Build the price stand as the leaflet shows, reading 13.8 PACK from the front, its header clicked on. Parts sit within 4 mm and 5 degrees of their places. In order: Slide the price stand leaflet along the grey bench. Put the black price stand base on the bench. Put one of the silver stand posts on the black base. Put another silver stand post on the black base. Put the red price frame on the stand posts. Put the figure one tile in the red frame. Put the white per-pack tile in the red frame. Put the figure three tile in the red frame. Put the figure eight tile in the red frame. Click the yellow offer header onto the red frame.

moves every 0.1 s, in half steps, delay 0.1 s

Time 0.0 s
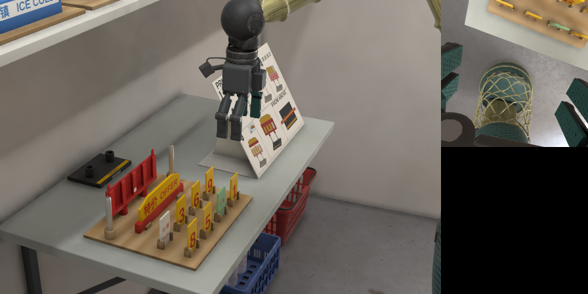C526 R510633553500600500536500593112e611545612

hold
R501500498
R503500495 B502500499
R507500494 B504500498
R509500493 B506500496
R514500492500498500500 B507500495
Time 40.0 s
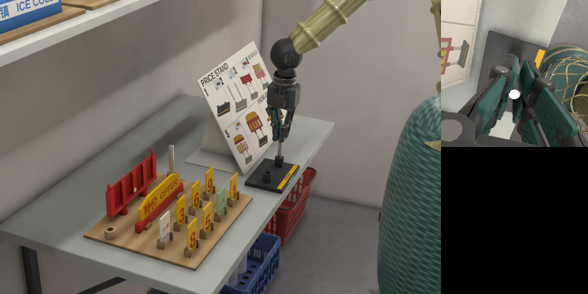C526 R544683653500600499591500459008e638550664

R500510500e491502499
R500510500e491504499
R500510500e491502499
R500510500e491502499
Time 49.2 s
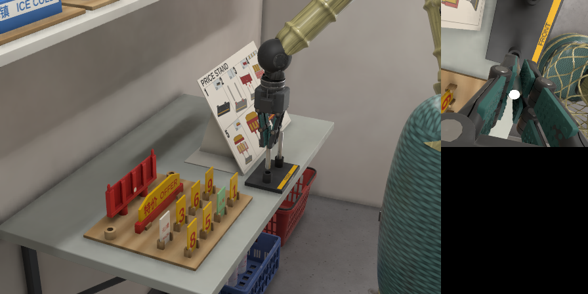C526 R534677631500600500591500458008e626543650

R500510500
R500510500
R500510500
R500510500
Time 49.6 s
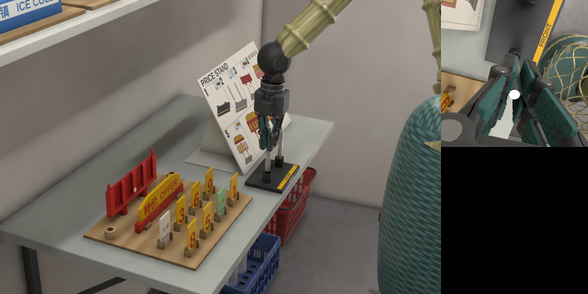C526 R534679631500600500591500458008e624543650

R499510498
R501512497
R502512499
R500512500e492502501
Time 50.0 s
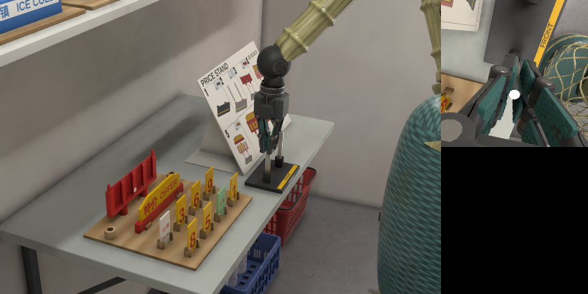C526 R534681631500600500591500458008e622544650

R500510500e492502501
R500510500503500501500e491502499
R500510500e492502497
R500510500e490500496
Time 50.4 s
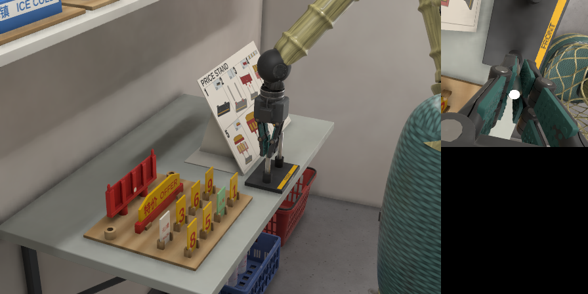C526 R534684631500600500591500458008e621544651

R498510501e490500496
R498510501e490502496
R500510500e490502496
R500510500e490500496
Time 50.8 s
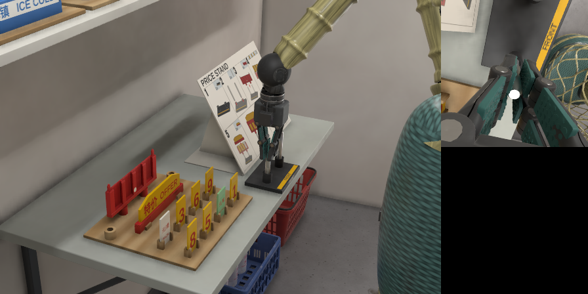C526 R534686631500600500591500458008e619545651

R500512500e490502496
R500500500500500500500
hold
hold
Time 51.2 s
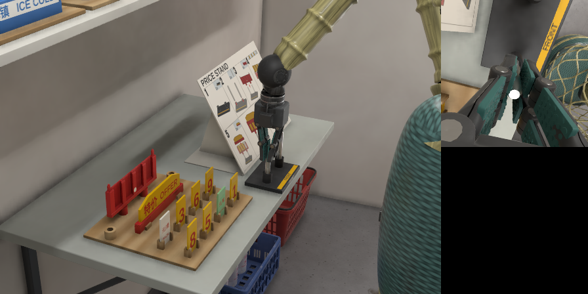C526 R534686631499600500591501458008e619545651

hold
hold
hold
R498500501500500500532
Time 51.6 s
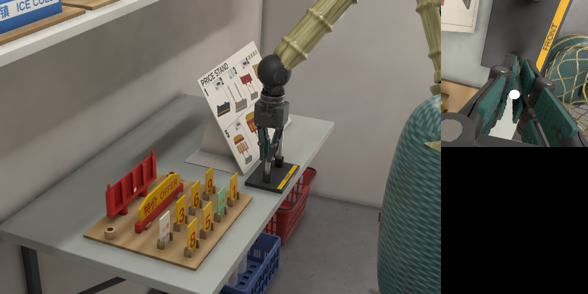C526 R534686631499600500591501458008e619545650

hold
R500500500
hold
hold
